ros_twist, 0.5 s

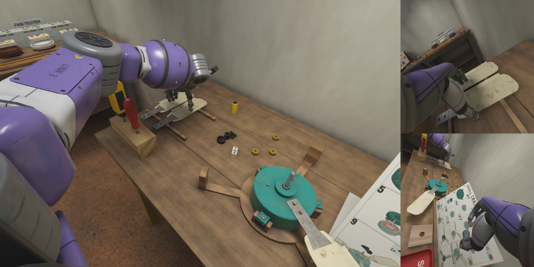R 463 -332 322, 0 0 -100, 61 79 0, 16, tips 17 25 106, 17 69 108, 6 44 74, -10 40 66. L 558 576 67, 10 7 -99, 1 -100 -7, 80, tips 15 1 125, 21 -95 125, 4 -94 125, -13 -95 122. Base. Head 46 43. Camera 152 60 497, 51 53 -68, 71 -70 0

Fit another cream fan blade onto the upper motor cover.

right_twist: {linear: {x: 0.000, y: 0.000, z: 0.000}, angular: {x: 0.00, y: 0.00, z: 0.00}}
right_gripper: {position: 0.016}
right_thumb: {thumb_x: 0.000, thumb_y: 0.000, thumb_z: 0.000}
right_index: {index_x: 0.000, index_y: 0.000, index_z: 0.000}
right_middle: {middle_x: 0.000, middle_y: 0.000, middle_z: 0.000}
right_ring: {ring_x: 0.000, ring_y: 0.000, ring_z: 0.000}
left_twist: {linear: {x: 0.001, y: 0.005, z: -0.017}, angular: {x: 0.00, y: -0.01, z: 0.01}}
left_gripper: {position: 0.080}
left_thumb: {thumb_x: 0.000, thumb_y: 0.000, thumb_z: 0.000}
left_index: {index_x: 0.000, index_y: 0.000, index_z: 0.000}
left_middle: {middle_x: 0.000, middle_y: 0.000, middle_z: 0.000}
left_ring: {ring_x: 0.000, ring_y: 0.000, ring_z: 0.000}
cmd_vel: {linear: {x: 0.000, y: 0.000}, angular: {z: 0.000}}
head: {pan: 0.00, tilt: 0.00}
